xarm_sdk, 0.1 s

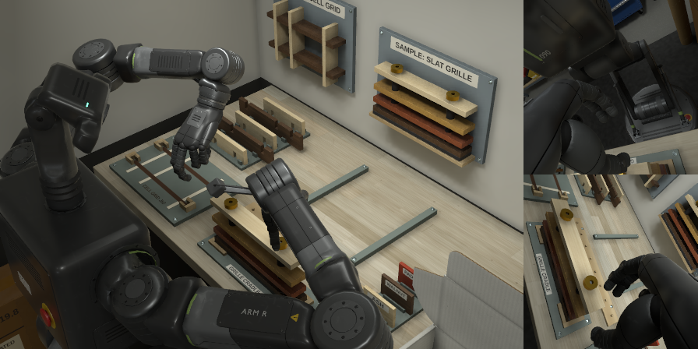R 336 -136 1086, 0 0 -100, 72 69 0, 48, tips 15 16 124, 23 78 125, 6 78 125, -10 40 66, -22 39 59. L 334 146 1085, 0 0 -100, 96 27 0, 48, tips 15 -16 125, 23 -78 125, 6 -78 125, -10 -40 66, -22 -39 60. Base. Camera -300 -1000 2040, 46 65 -61, 79 -61 -6
right.set_servo_cartesian([335.7, -136.4, 1085.9, -179.9, 0.1, 133.6])
right.set_gripper_position(423)
right.move_thumb(15.1, 15.5, 124.4)
right.move_index(23.4, 78.5, 125.0)
right.move_middle(6.5, 78.2, 125.4)
right.move_ring(-9.9, 40.1, 66.1)
right.move_little(-21.7, 39.5, 59.1)
left.set_servo_cartesian([333.5, 145.6, 1084.9, 180.0, -0.1, 105.6])
left.set_gripper_position(422)
left.move_thumb(14.6, -15.6, 124.7)
left.move_index(23.3, -78.3, 125.0)
left.move_middle(6.3, -78.2, 125.3)
left.move_ring(-9.7, -39.9, 66.2)
left.move_little(-21.5, -39.4, 59.6)
base.move(0.0, 0.0, 0.0)

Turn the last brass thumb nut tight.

finish()
